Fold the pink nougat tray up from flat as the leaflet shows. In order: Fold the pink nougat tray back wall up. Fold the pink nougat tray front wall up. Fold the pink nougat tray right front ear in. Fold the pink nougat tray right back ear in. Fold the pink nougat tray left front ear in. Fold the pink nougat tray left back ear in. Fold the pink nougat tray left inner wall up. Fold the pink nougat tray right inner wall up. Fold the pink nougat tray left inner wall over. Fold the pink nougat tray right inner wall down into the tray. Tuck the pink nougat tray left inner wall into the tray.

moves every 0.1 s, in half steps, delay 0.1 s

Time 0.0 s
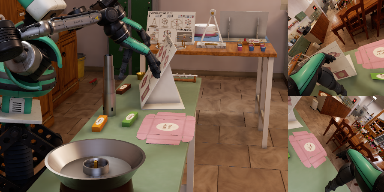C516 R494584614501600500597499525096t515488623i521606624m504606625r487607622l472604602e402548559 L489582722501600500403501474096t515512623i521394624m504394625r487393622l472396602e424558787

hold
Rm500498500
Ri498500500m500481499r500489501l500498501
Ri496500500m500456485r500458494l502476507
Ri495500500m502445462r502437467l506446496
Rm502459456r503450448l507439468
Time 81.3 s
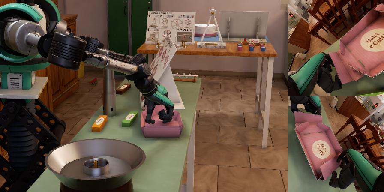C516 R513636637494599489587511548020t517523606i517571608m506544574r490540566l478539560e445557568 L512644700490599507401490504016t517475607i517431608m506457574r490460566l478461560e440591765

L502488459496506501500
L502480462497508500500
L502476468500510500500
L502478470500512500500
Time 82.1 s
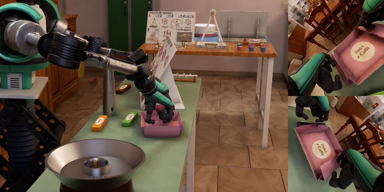C516 R513636637494599489587511548020t517523606i517571608m506544574r490540566l478539560e445557568 L512638689491599506401490514016t517475607i517431608m506457574r490460566l478461560e444589760

Li500501500
L502498493501504501500
L502490482501512501500
L502488473500518500500i500501499
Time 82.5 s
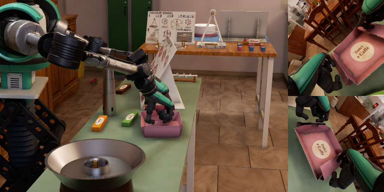C516 R513636637494599489587511548020t517523606i517571607m506544574r490540566l478539560e445557568 L512637688491599507402490517016t517475607i517432608m506457574r490460566l478461560e444589759

L504492472500520500500
L505500479500524500500
L505506487500528503500i500499500
L504512493501528504500t500502500i499496501
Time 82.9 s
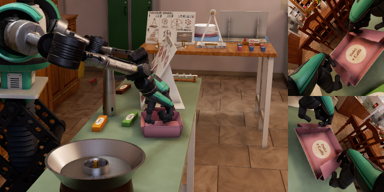C516 R513636636494599489587511548020t517523606i517571607m506544574r490540566l478539560e445557568 L513636684492599508406490531016t517475607i517432607m506457574r490460566l478461560e445588758

L502516496504524502500i499496501
L499516496504518499500i499495501
L499514496i499495502
Ri499503503
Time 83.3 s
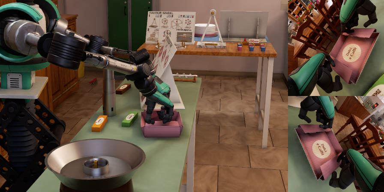C516 R513636636494599489587511548020t517523606i517572607m506544574r490540566l478539560e445557568 L513637683494599512412489546019t517477607i517430606m506457574r490460566l478461560e446588758

Li499496503
Ri499502502
hold
hold
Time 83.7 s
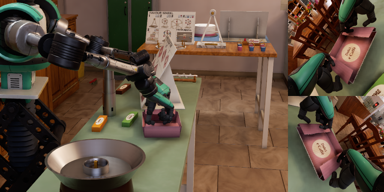C516 R513637636493599488587511547020t517522606i517571608m506544574r490540566l478539560e445557568 L513639683493599512412488546020t517477607i517428607m506457574r490460566l478461560e446588758

R499510499497490500500t499498500i498506502 L500506497503508500500t500503500i499494502
R500512500494480500500t499497500 L499510496504516499500e504492502
R500514500494478500500t499495500i498509501 L497514494504520499500t499505500i499492501
R500518500494480500500t500498500 L500514497504522499500t499503500
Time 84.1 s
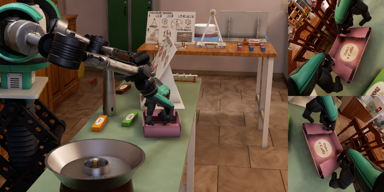C516 R513638637496599486582512557024t516519607i516574608m506544574r490540566l478539560e445557568 L512639682496599515416488553025t516480606i516424608m506457574r490460566l478461560e446587758

R499520499496480498500t500496501i498511501e504498504 L500518497504522499500t498506501i499492500
R499522499494480497500 L499520499504522496500t500506503i499493502
R500518494494478497500t498495504i497512506 L497522500504522496500t500508504i499493504
R500514492494480500500t499496503i498511507 L497520503504520499500t502507505i499495505
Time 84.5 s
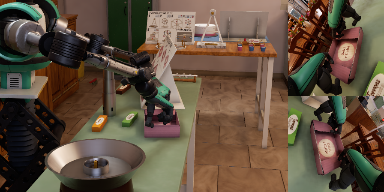C516 R513639637502598483572511569032t516515608i515582608m506544574r490540566l478539560e445557569 L513640681501598518426489566033t513484607i515415610m506457574r490460566l478461560e446586758

R500514492496488501500t499497503i498509507 L500522506503512500500t503507504i500497504
Ri498507505 Lt502505503i500500503
Ri500500502 Lt500499501i500502503
Ri500497501 Lt500497500i500503502
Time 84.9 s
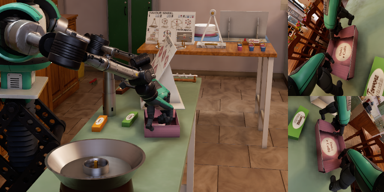C516 R513641636503598481568512572040t515512611i513591615m506544574r490540566l478539560e445557568 L513642681503598518430489570041t515491612i515413613m506457574r490460566l478461560e446586759

Ri501495500 L498504507i500504501
Ri501493499 Li500505500
R500500497t500498504i501497505 Lt500502503i500502505
R497496491497494500500t500496506i500498506 L497500511506504500500t500504506i500501506
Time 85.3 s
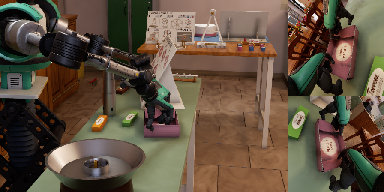C516 R513641636503598481568512572038t515512612i515587616m506544574r490540566l478539560e445557569 L512642681503598518430489570038t515488612i515415615m506457574r490460566l478461560e446586759

R495492486494488500500i500498505 L492494518507510499500
R493494481494492500500 L494494522i500501503
R498498480 L497498523503502500500i500503501
R501502477i500495500 L499502523i500504500
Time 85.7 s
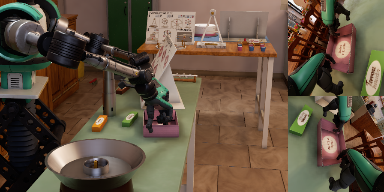C516 R512640633504598478564514575043t515509617i515589621m506544574r490540566l478539560e444556567 L511641685504598521433487573043t516492617i515411621m506457574r490460566l478461560e445585761

R502502476500500500500i500494499 L501502521i499506499
R502504479i499491499 L501504521i499509499
R502504482i499488498 L502504520i498512498
Ri498485498 Li498515498
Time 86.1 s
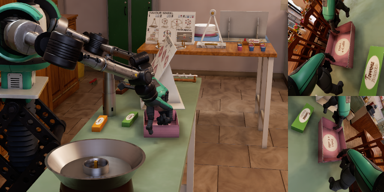C516 R512640630505598479563513577046t515508617i517595619m506544574r490540566l478539560e442556565 L511641687504598521434487574046t515492618i517405620m506457574r490460566l478461560e444585764

Ri498483498 Li498517498
Ri498482498 Li498517498
Ri498481498 Li498518498
Ri498481498 Li498519497
